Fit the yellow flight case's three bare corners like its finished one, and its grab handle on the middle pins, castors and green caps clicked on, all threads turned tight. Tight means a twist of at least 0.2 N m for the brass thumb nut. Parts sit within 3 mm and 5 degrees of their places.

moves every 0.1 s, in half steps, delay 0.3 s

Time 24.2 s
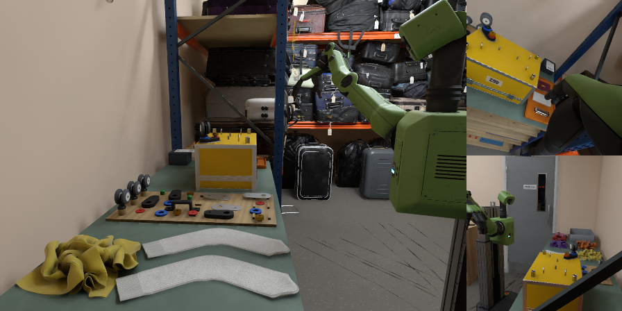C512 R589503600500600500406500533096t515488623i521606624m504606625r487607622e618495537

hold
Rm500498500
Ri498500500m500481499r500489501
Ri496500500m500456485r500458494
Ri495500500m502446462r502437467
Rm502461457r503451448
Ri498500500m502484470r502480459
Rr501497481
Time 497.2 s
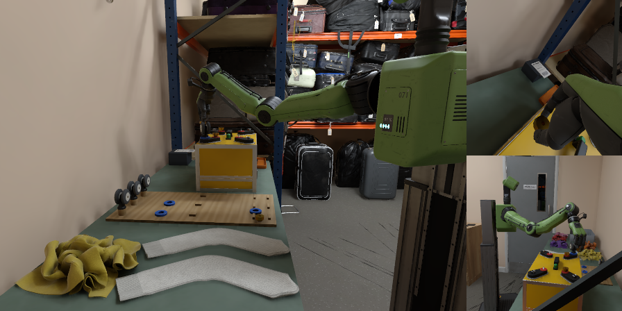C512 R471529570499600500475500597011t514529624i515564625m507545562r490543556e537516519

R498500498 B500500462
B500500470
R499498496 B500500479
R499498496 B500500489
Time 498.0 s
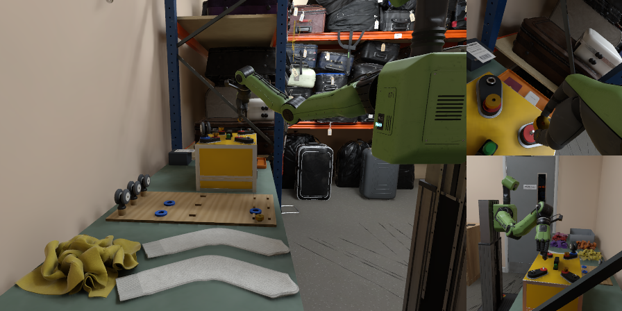C512 R509529602498600500499500600011t514529624i515564625m507545562r490543556e562516537

hold
R504506501500502498500
R506514503500504498500t504520493
R505516505500504498500
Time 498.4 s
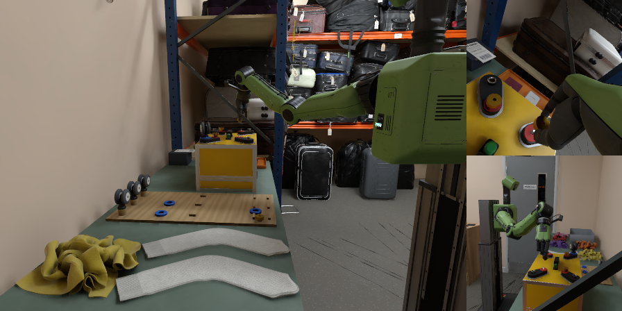C512 R509529601498600500498500600011t514529624i515564625m507545562r490543556e562517537

R507514505500504498500
hold
hold
hold
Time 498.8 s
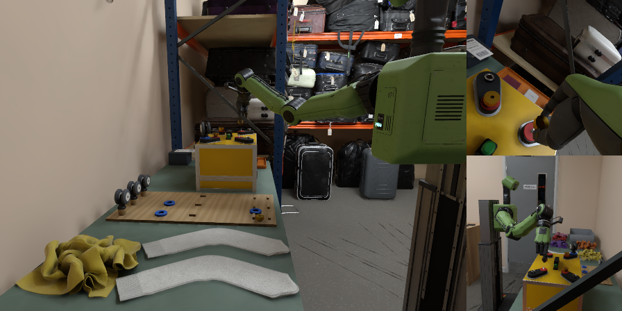C512 R510532602500600500501500600011t516529624i515564625m507545562r490543556e562518537

hold
R500500500
Rt501519494
hold
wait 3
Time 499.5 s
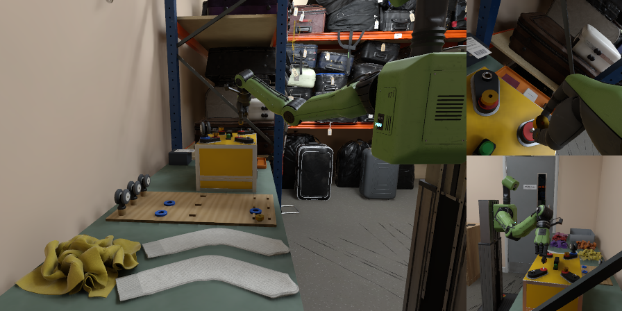C512 R510533602500600500502500600011t516529624i515564625m507545562r490543556e563518537

R502498500
hold
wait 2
R500504500
R500508500500502500500
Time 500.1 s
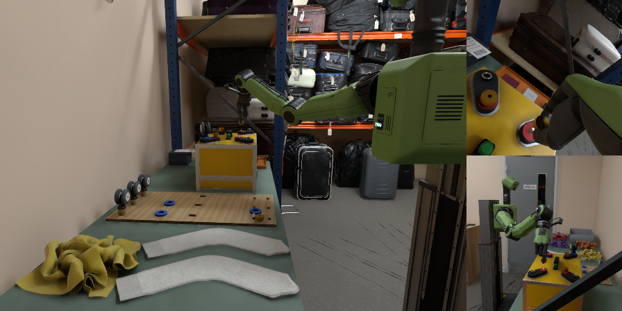C512 R510532602500600500502500600011t516529624i515564625m507545562r490543556e563518537

R500516500498504500500
R500522500498506500500
R500520500
R500516500500504500500
R500510500
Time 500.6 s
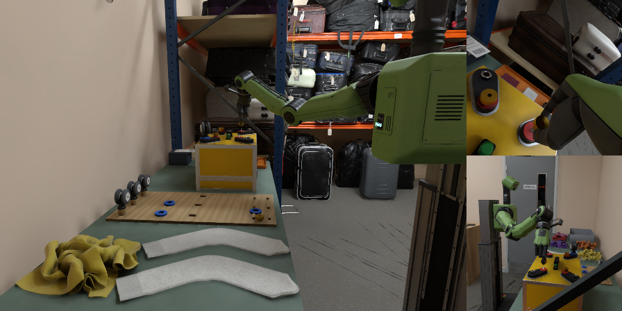C512 R510534603500600500503500600011t516529624i515564625m507545562r490543556e563518537

R500506500
hold
R500500498
Rt500520494
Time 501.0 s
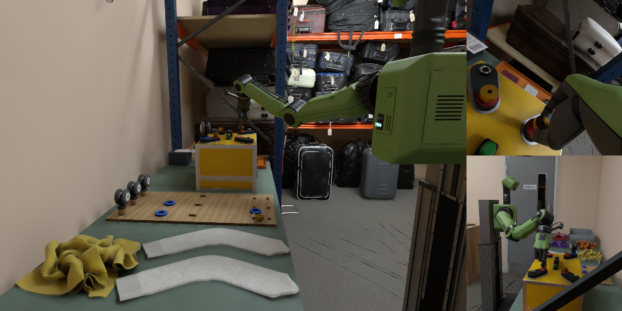C512 R510538603500600499506501600011t516529624i515564625m507545562r490543556e563520537

hold
hold
R500500498500502500500
R500502498
